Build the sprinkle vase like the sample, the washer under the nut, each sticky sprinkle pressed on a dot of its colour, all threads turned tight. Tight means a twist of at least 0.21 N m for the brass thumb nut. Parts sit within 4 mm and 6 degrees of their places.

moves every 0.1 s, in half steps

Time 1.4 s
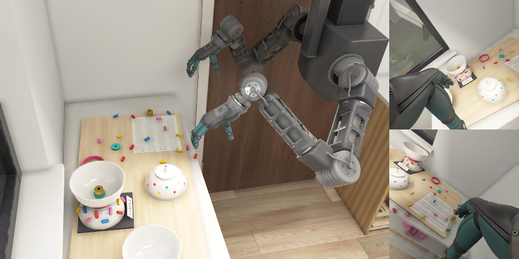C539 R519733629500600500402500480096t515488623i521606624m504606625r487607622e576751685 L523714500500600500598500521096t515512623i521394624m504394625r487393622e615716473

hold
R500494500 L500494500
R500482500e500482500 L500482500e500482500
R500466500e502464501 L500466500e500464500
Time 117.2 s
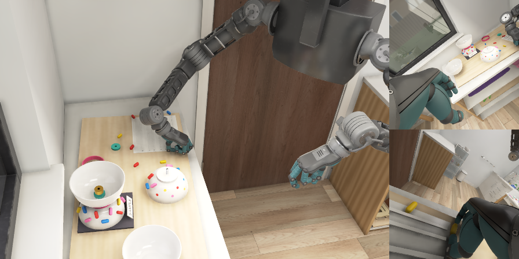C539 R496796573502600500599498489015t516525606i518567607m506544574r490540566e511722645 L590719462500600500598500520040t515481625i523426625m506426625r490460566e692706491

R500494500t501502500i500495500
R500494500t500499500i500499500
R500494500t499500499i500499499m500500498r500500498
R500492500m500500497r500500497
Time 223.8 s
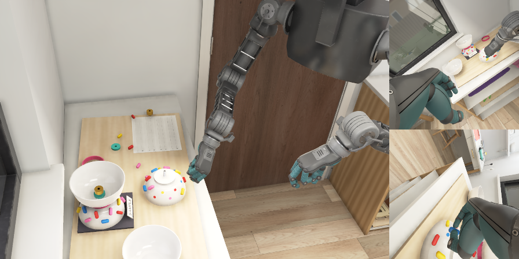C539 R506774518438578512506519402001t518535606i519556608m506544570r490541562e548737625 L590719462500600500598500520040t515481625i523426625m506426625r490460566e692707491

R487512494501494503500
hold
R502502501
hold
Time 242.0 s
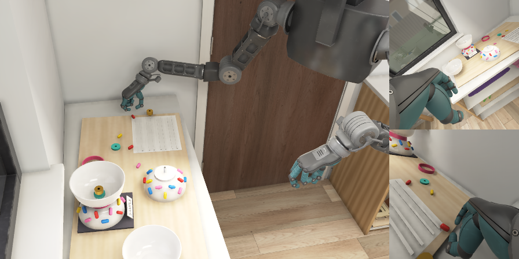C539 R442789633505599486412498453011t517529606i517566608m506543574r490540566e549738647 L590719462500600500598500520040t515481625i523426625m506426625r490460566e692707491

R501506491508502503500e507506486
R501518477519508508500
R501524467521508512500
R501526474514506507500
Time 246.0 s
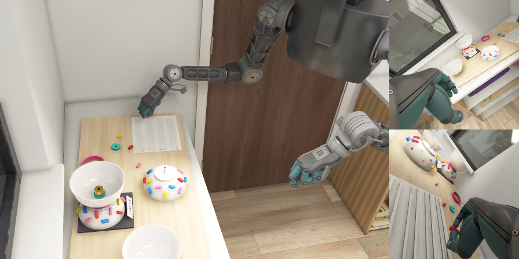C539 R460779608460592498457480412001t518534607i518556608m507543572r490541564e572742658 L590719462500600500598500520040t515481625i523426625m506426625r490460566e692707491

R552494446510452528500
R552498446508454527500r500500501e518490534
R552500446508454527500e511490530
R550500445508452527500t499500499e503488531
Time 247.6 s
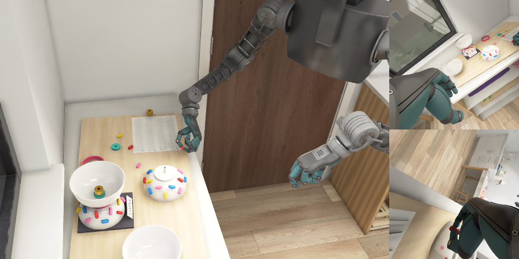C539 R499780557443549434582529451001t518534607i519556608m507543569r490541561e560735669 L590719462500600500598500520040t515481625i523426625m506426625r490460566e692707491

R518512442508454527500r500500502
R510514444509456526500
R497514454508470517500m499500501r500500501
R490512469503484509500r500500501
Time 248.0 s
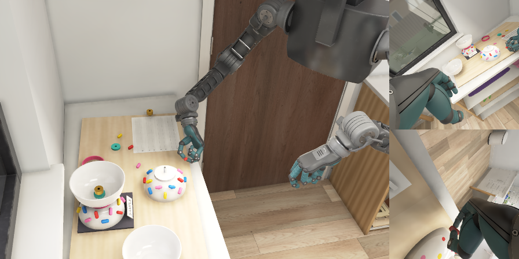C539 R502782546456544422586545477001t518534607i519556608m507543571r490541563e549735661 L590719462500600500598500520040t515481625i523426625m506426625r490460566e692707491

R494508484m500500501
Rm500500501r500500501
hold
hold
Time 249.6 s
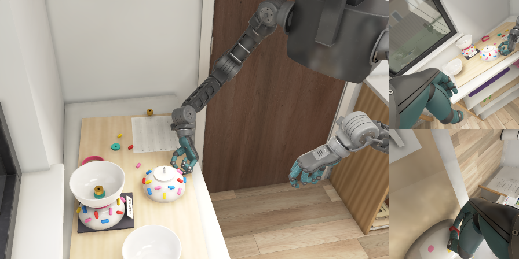C539 R495787536450543424581554477001t517534607i519556608m506543572r490541564e547736650 L590719462500600500598500520040t515481625i523426625m506426625r490460566e692707491

hold
hold
R500500500t500501499
R502498501t500501500i500499500
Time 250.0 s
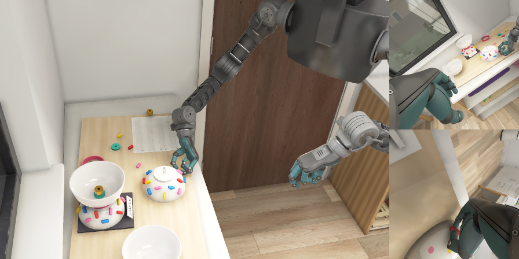C539 R496788536450543424581554477001t517534607i518556609m506543572r490541564e547736650 L590719462500600500598500520040t515481625i523426625m506426625r490460566e692708491

R504498505t500499500i500501500
R505496506t500496501i500503500
R508494510t500494501i499505499
R511490515t499489499i498515499m500500501r500500501e514502519
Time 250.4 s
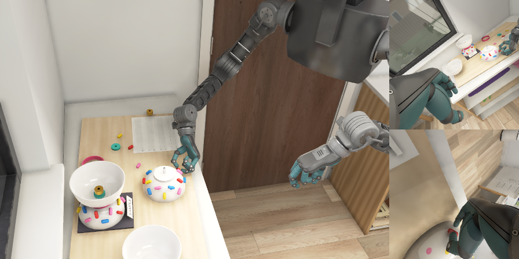C539 R497787538450543424581554477008t517529607i518561608m506543572r490541565e547736652 L590719462500600500598500520040t515481625i523426625m506426625r490460566e692707491

R516486530499504497500t499490499
R515480542498512492500t499494499m500500501
R497478554498526482500t500499500i500502500m500500501
R480478557497536473500
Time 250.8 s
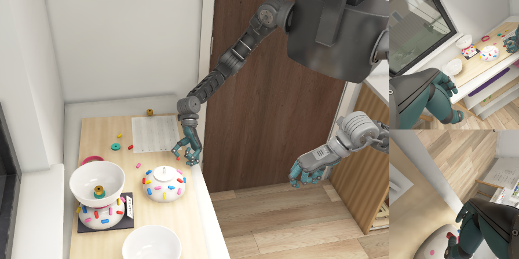C539 R498783548445547431582546466021t517521606i517572608m506543574r490541565e551736660 L590719462500600500598500520040t515481625i523426625m506426625r490460566e692708491

R465480554497542469500
R455484551497544469500
R447486549497544469500e514504507
R443488548495542468500e512504501
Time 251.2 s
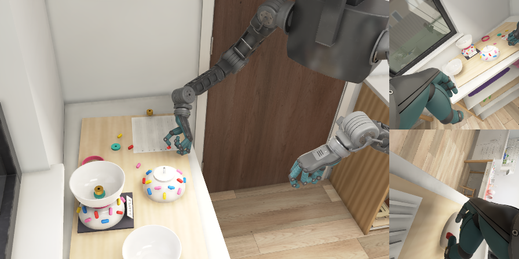C539 R487779560438560449575526439020t517522606i517572608m506543574r490541565e555736665 L590719462500600500598500520040t515481625i523426625m506426625r490460566e692708491

R441490547495542468500e503502495
R438490545497544469500e497502493
R434492542497544469500e491502489
R432494543497544469500e484500484
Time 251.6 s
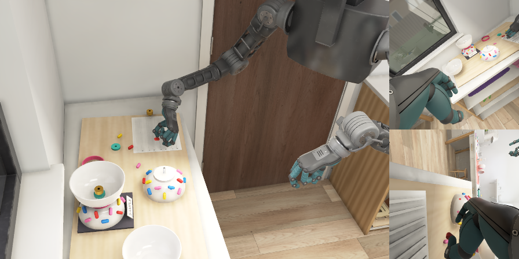C539 R476778569440572465558509419020t517522606i517572608m506543574r490541565e554736663 L590719462500600500598500520040t515481625i523426625m506426625r490460566e692708491

R430494542497544469500e481498482
R431496540497542469500e476496479
R431498540497542469500e473494476
R428498541497544469500
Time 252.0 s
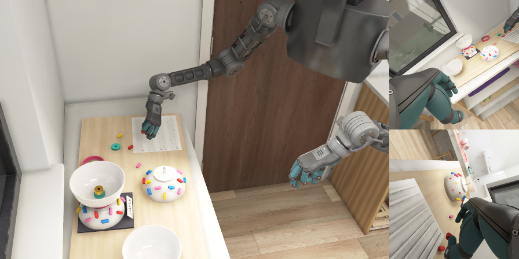C539 R459778580452586483525495403020t517522606i517572608m506543574r490541565e549735659 L590719462500600500598500520040t515481625i523426625m506426625r490460566e692707491

R428500541497544469500
R430502539497544469500
R431506537497544469500
R432508536497542469500
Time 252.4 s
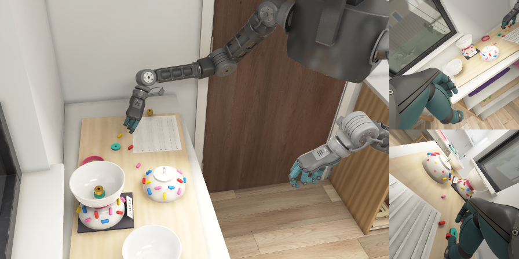C539 R444779588471595494491491401020t517522606i517572608m506543574r490541565e540732653 L590719462500600500598500520040t515481625i523426625m506426625r490460566e692707491

R433512534497542469500
R436518533497544469500
R441528530499544470500
R449534525498540472500
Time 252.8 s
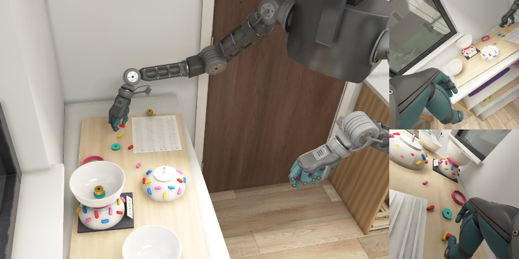C539 R432784596493600498458495409020t517522606i517572608m506543574r490541565e529725645 L590719462500600500598500520040t515481625i523426625m506426625r490460566e692707491

R467532516498526482500
R487528508500512493500
R498518503501504498500
R500508500
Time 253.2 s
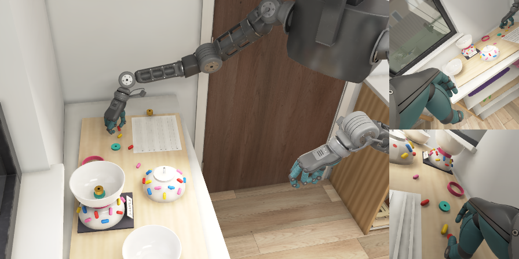C539 R429789597499600498450498414020t517522606i517572608m506543574r490541565e524720640 L590719462500600500598500520040t515481625i523426625m506426625r490460566e692707491

hold
hold
hold
hold
hold
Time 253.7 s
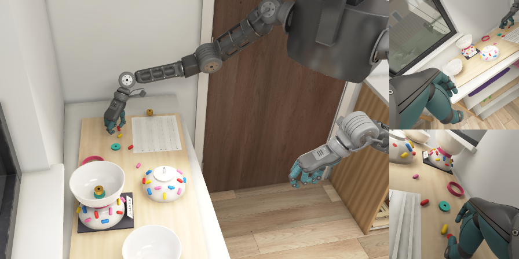C539 R429789597499600498450498414020t517522606i517572608m506543574r490541565e524720640 L590719462500600500598500520040t515481625i523426625m506426625r490460566e692707491

R508510491
R516522484500498500500
R516528487
R508524491
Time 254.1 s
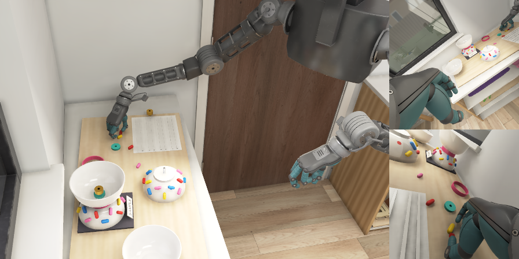C539 R432794595499600498450498413020t517522606i517572608m506543574r490541565e525722639 L590719462500600500598500520040t515481625i523426625m506426625r490460566e692707491

R502518497
R501514498
R503512499
hold
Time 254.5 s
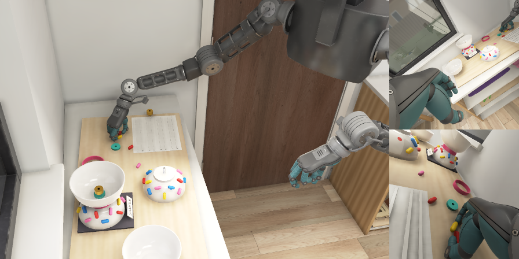C539 R432796594499600498450498413020t517522606i517572608m506543574r490541565e525721637 L590719462500600500598500520040t515481625i523426625m506426625r490460566e692707491

hold
Rt501505500i501495500
hold
R503500499i500495500
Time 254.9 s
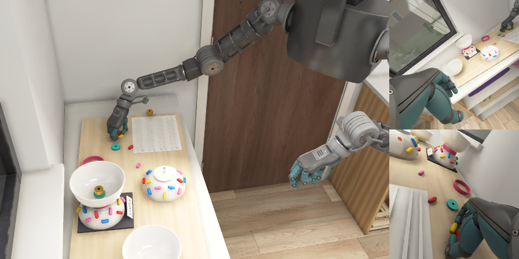C539 R432796594499600498450498413014t517526606i518567608m506543574r490541565e525721637 L590719462500600500598500520040t515481625i523426625m506426625r490460566e692707491

R501498498i500495500
R500496500t500501500i500495500
Rt500502500i501495500
R500496500t500503500i500501500
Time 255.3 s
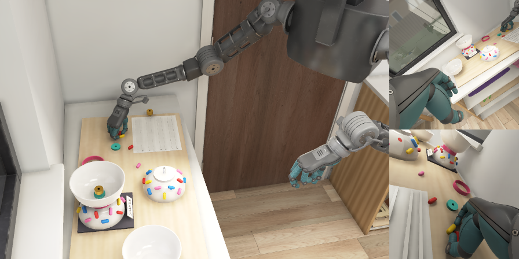C539 R432795594499600498450498413009t517528606i518562608m506543574r490541565e525722638 L590719462500600500598500520040t515481625i523426625m506426625r490460566e692707491

R500494500t500504500
R500490500t500504500
R500486500t500504500
Rt500503500
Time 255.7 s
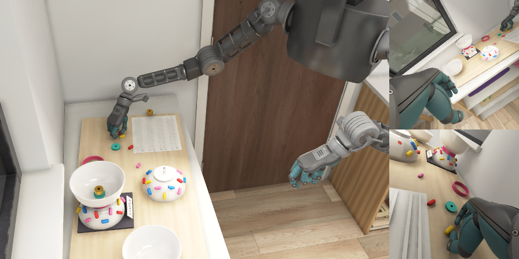C539 R432794594499600498450498413007t517532606i518565608m506543574r490541565e526722639 L590719462500600500598500520040t515481625i523426625m506426625r490460566e692707491

Rt500503500
R500500500
Rt500498499i500498499
Rt500498499i500497499m500500498r500500498
Rt500502500i500495500m500500501r500500501
hold
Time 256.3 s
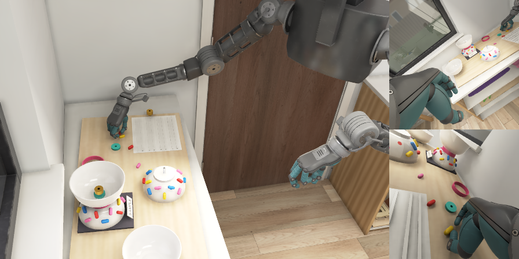C539 R432793594499600498450498413005t517533605i518563607m506543573r490541564e526722639 L590719462500600500598500520040t515481625i523426625m506426625r490460566e692707491

Rt500497501i499505500
R500496500t499487501i499511500m500501500
R499490502
R489476516501500498500
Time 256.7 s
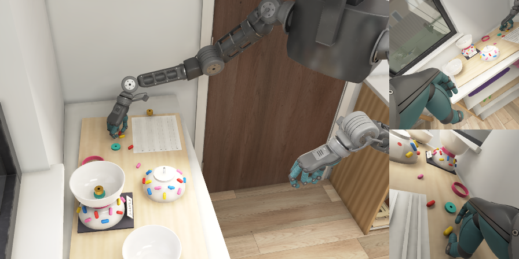C539 R432792594499600498450497413017t517525607i517570608m506544574r490541566e526723639 L590719462500600500598500520040t515481625i523426625m506426625r490460566e692707491

R478464531
R480472525
hold
hold
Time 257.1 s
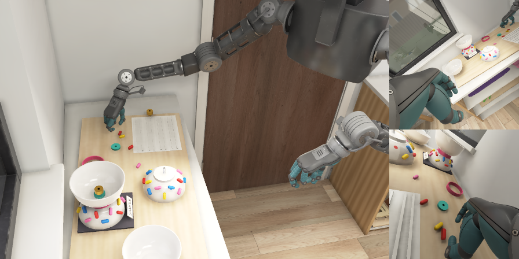C539 R429787599499600498450498413020t517522607i517572608m506544574r490541566e524720641 L590719462500600500598500520040t515481625i523426625m506426625r490460566e692707491

R501500498
Rt501505500i501495500
R503484499500504500500
R507470497500510500500i500495500
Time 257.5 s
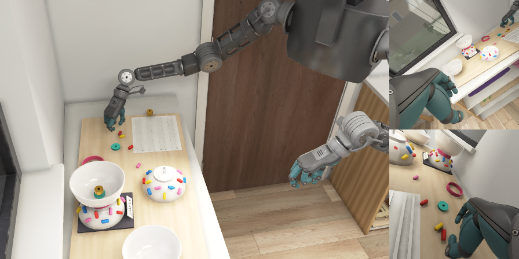C539 R429786599499600498449498414015t517526607i518568608m506544574r490541566e524721642 L590719462500600500598500520040t515481625i523426625m506426625r490460566e692707491

R510466492500522500500
R512470489500534500500
R517476485500542500500t499499499i500498499r500500499e543538508
R520482485500546500500t500501500i500499500r500499500e544536496
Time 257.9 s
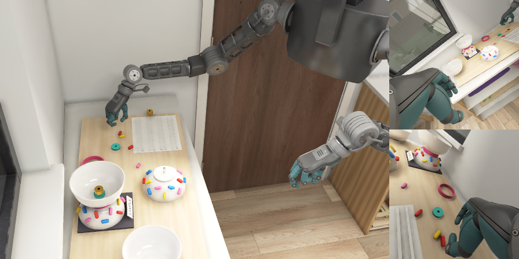C539 R432779596499600499431498428012t517527607i517566608m506544574r490541566e532727645 L590719462500600500598500520040t515481625i523426625m506426625r490460566e692707491

R521488483500548500500t500501499i500498499m500500499r500500499
R521492480500550500500t500501500i500501500m500500501r500499500
R524496480500552500500m500500501
R524498480500552500500i500501500r500500501
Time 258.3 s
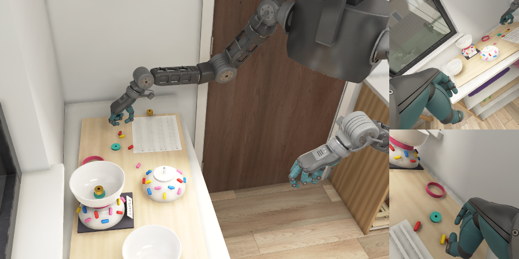C539 R436777592498600499410498457011t517528606i517566608m506544574r490540566e541734641 L590719462500600500598500520040t515481625i523426625m506426625r490460566e692707491

R524500480500552500500
R524500480500554500500
R525504478500554500500
R525508478500554500500e520508453
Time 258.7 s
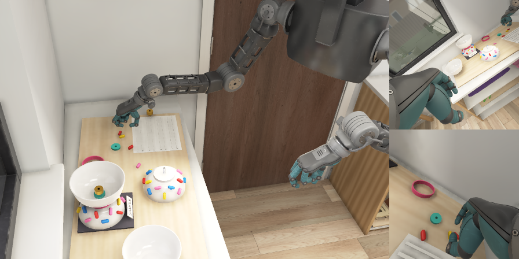C539 R442777588498600499400498496011t517528606i518566607m506544575r490540567e548738631 L590719462500600500598500520040t515481625i523426625m506426625r490460566e692707491

R523510477502554501500e508502464
R522512479503554499500e499496470
R522514479500552500500e488490475
R522518479500552500500e483486479
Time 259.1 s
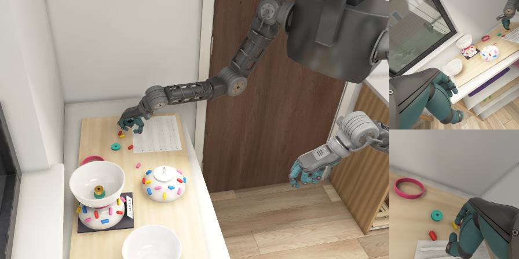C539 R446779583498600501405498531011t517528606i518566607m506544575r490540567e549737624 L590719462500600500598500520040t515481625i523426625m506426625r490460566e692707491

R520526482500554500500e479484471
R516532484500552500500e477482467
R511532488500536500500e482484473
R506526495500520500500e490490483
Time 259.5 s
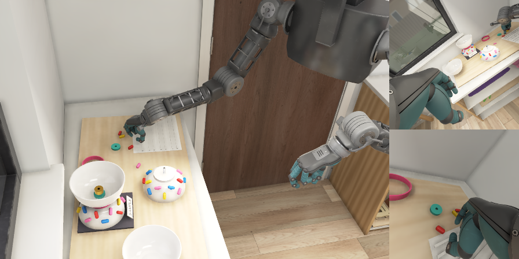C539 R450785580498600502423497564011t517528606i518566607m506544575r490540567e544734618 L590719462500600500598500520040t515481625i523426625m506426625r490460566e692707491

R504518498
hold
hold
hold
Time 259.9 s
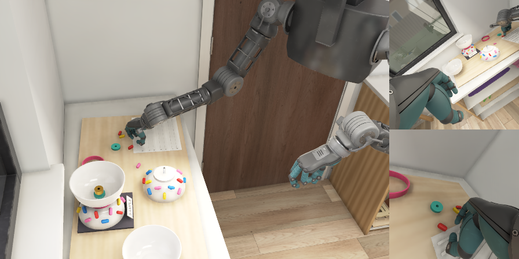C539 R451788579498600502427497568011t517528606i518566607m506544575r490540567e544733617 L590719462500600500598500520040t515481625i523426625m506426625r490460566e692707491

R486512493498500499500
R473524486
R473526486
R484526491
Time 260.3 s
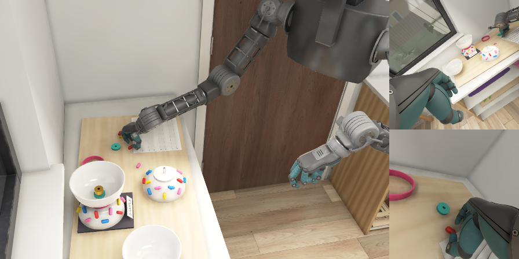C539 R446793577498600501427498568011t517528606i518566607m506544575r490540567e540730613 L590719462500600500598500520040t515481625i523426625m506426625r490460566e692707491

R495522497
R498514499
R500508500
hold
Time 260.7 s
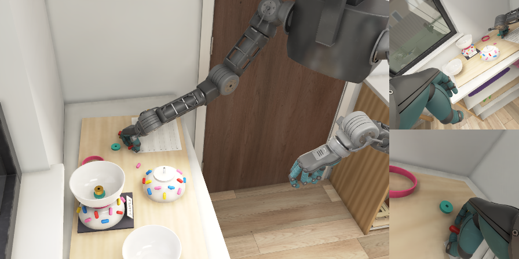C539 R446795577498600501427498568011t517528606i518566607m506544575r490540567e538728612 L590719462500600500598500520040t515481625i523426625m506426625r490460566e692707491

hold
R500502500t500505500i500495500
R498502499
Ri501495500
R501500503i501495500
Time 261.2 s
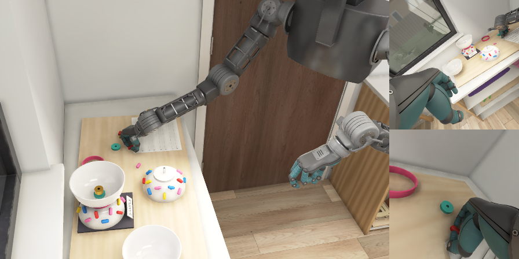C539 R446796576498600501427498568004t517533606i518561608m506544575r490540567e538728611 L590719462500600500598500520040t515481625i523426625m506426625r490460566e692707491

R501498503
Rt500502500
R500496500t500503500
R500494500t501499499i500499499r500500499
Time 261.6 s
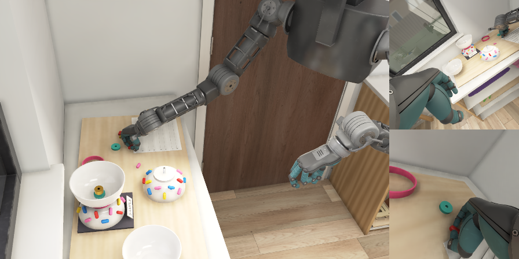C539 R446795577498600501427498568001t517535607i519558608m506544575r490540567e538728612 L590719462500600500598500520040t515481625i523426625m506426625r490460566e692707491

R500494500t501501498i501496498m500500498r500500498
R501494498t501504497i501494497m500500497r500500497
R501490498m500500497r500500497
R500488500t500506498i500494498m500500497r500500497
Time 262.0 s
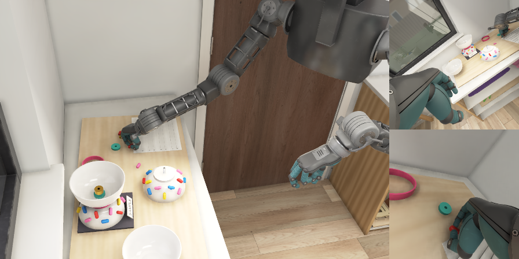C539 R446793577498600501427498568001t518534606i519557607m506544572r490540563e539729612 L590719462500600500598500520040t515481625i523426625m506426625r490460566e692707491

Rm500500497r500500497
Rt500507497i501493497m500500497r500500497
Rt500506497i501494497m500500497r500500497
Rt500505498i501495498m500500497r500501497
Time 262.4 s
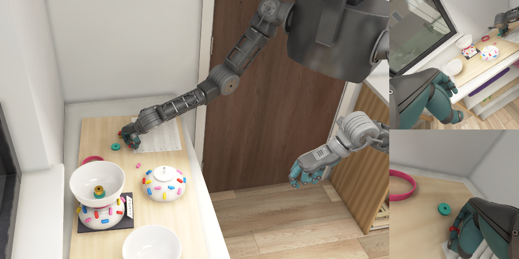C539 R446793577498600501427498568001t517534606i519556608m506544568r490540559e539729612 L590719462500600500598500520040t515481625i523426625m506426625r490460566e692707491

R500496500499498497500t500503499i500497499m500500497
R501476498498496496500t500502499r500502499
R503454495497490493500i500498498m500500501r500501501
R510444490492474487500t500501500i500498499m500500503r500500503
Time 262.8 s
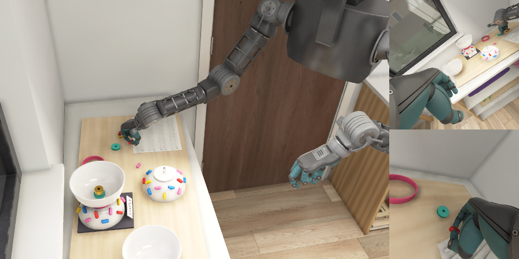C539 R446787576501600500424501565001t517534606i518556608m506544566r490542558e539730613 L590719462500600500598500520040t515481625i523426625m506426625r490460566e692707491

R513446485488460479500r500499503
R514456483483452479500m500500503r500499503
R516464480481450482500t500500499i500499499m500500503r500499503
R520470478480450486500
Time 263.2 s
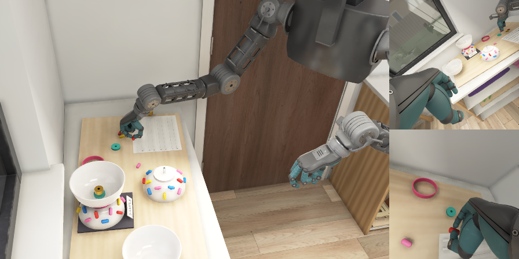C539 R451777571519598491407521531001t517534606i519556608m507544570r490541563e541732619 L590719462500600500598500520040t515481625i523426625m506426625r490460566e692707491

R521476476481450489500m500500502
R521480476477450494500t500502500r500500501
R520482478475452497500t501504499i501497499m500500499r500500499
R522486479474452499500t501505498i501496498m500500497r500500497
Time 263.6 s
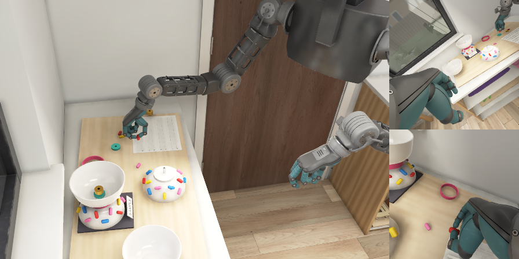C539 R456772566527595483404526491001t517534607i519556608m507544570r490541563e542734624 L590719462500600500598500520040t515481625i523426625m506426625r490460566e692707491

R521488476473452503500
R521490476471454507500t500503499i500497499m500500497r500500497
R523492477470456508500t500502499r500501499
R522494479469456510500i500498499m500501500
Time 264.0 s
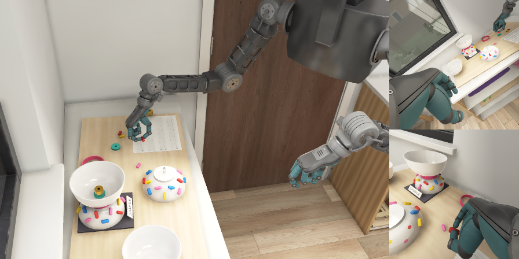C539 R461770560530591473412515454001t517534607i519556608m507544567r490541560e545736629 L590719462500600500598500520040t515481625i523426625m506426625r490460566e692707491

R520494478467456513500t500501499m500500502r500500502
R520498478465458515500i500499499
R521500480465460515500m500500503r500499502
R522502479464462517500r500500502
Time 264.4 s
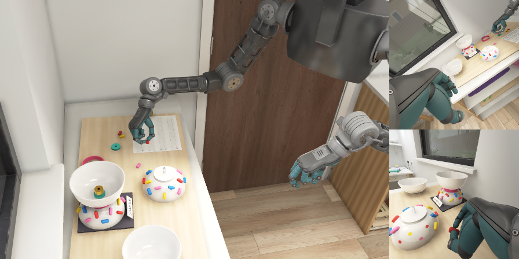C539 R465769555531587461428495431001t517534606i519556608m507544569r490541562e546737632 L590719462500600500598500520040t515481625i523426625m506426625r490460566e692707491

R520502478463464516500m500500502
R519504476461464517500r500500502
R518506478462464520500m500500501
R518510478462466520500
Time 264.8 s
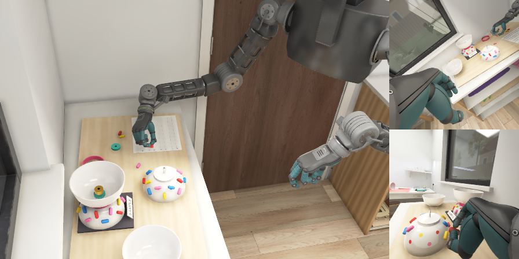C539 R470770550533577445455461420001t517534606i519556608m507544571r490541564e545737630 L590719462500600500598500520040t515481625i523426625m506426625r490460566e692707491

R517512475462468520500m499500501
R515516474463470518500
R514518476466472518500m500500501
R513518477477482513500
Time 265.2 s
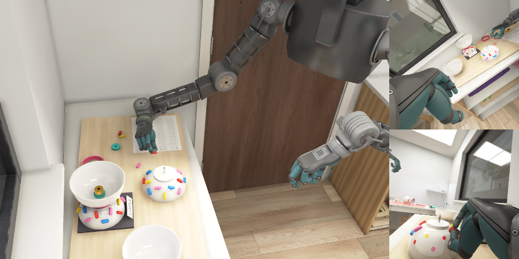C539 R473773544536566434476438425001t517534606i519556608m506543572r490541564e538731623 L590719462500600500598500520040t515481625i523426625m506426625r490460566e692707491

R511518481488492506500
Rr500500501
R502504497
R500500500
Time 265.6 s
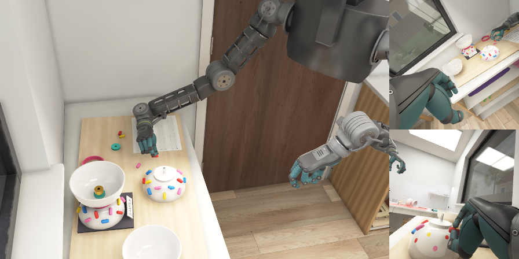C539 R474775542537563432480434428001t517534606i519556608m507543572r490541565e535729620 L590719462500600500598500520040t515481625i523426625m506426625r490460566e692707491

R500500500
R499500502
R497494508502506494500
R495488511503516485500
R496492512507528473500
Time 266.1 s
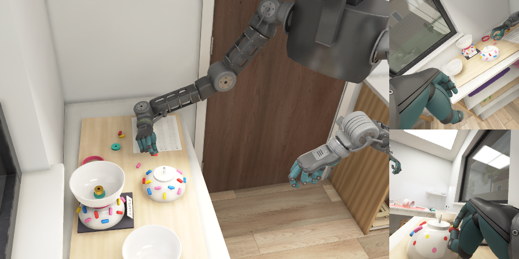C539 R474774543536563431473436428001t517534606i519556608m507543572r490541565e539731621 L590719462500600500598500520040t515481625i523426625m506426625r490460566e692707491

R499494512511536464500
R499496509512540462500
R498496506512540462500e555532543
R499496504510540461500e540522562
